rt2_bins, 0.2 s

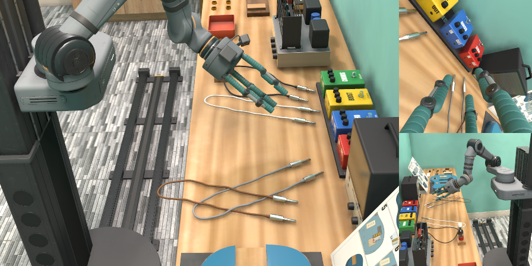R 593 -35 144, 76 -35 -55, 62 14 77, 50. Base. Camera 497 -1173 884, -7 80 -59, 100 4 -6

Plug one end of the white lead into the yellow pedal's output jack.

0 131 156 111 142 126 119 206 128 128 128
